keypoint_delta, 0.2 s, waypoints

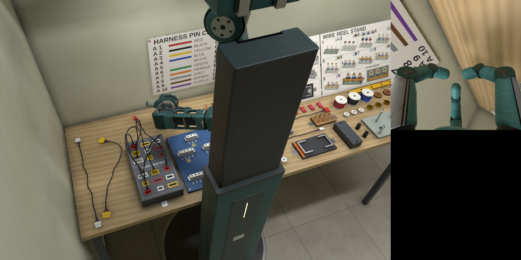R -133 1042 1059, -30 70 64, -60 39 -70, 26, tips 0 -21 137, 18 10 136, -18 10 136. Base. Camera 1924, 1 75 67, 100 -2 0

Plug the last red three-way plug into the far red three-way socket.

R467504511490503496507516480t500500500i500500500m500500500
